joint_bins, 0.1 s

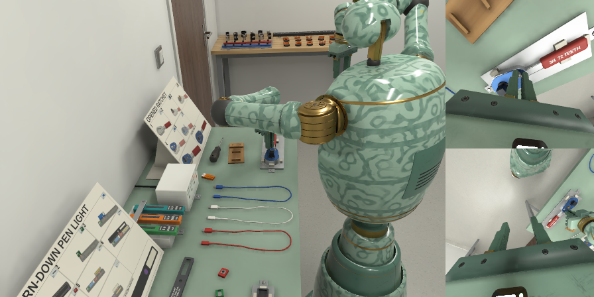R joints 146 49 -107 131 -86 104 -137, 310 -183 320, 0 0 -100, 0 100 0, 46. L joints 91 22 -101 99 110 -93 -74, 443 65 52, -1 0 -100, 0 -100 0, 8. Torso joints 343. Base. Camera -564 984 875, 71 -48 -52, -60 -80 -8

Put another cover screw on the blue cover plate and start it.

128 128 128 128 128 128 128 106 127 128 129 128 128 126 119 0 128 128 128 128
